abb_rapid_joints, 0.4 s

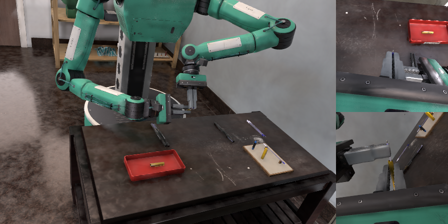R joints 6 18 -31 103 101 -48 146, 472 38 112, 16 99 -1, 69 -12 -71, 9. L joints 86 25 -117 128 -156 82 -70, 496 42 146, 69 -12 -71, -16 -99 1, 3. Torso joints 333. Base. Camera 1274 -465 641, -76 40 -51, 37 91 17
T_ROB_R: MoveAbsJ [5.9,18.4,-31.2,102.8,101.2,-47.8,146.1], vmax, fine, tool0;
T_ROB_R: g_MoveTo 9.1;
T_ROB_L: MoveAbsJ [85.9,24.8,-117.0,128.1,-156.5,81.6,-69.7], vmax, fine, tool0;
T_ROB_L: g_MoveTo 2.6;
Set_torso [332.5];
Set_base [0.0,0.0,0.0];

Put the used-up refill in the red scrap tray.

T_ROB_R: g_MoveTo 0.1;
T_ROB_L: MoveAbsJ [88.5,25.4,-115.0,126.5,-152.6,79.3,-72.3], vmax, fine, tool0;
T_ROB_L: g_MoveTo 0.3;
Set_base [0.0,-0.1,0.0];
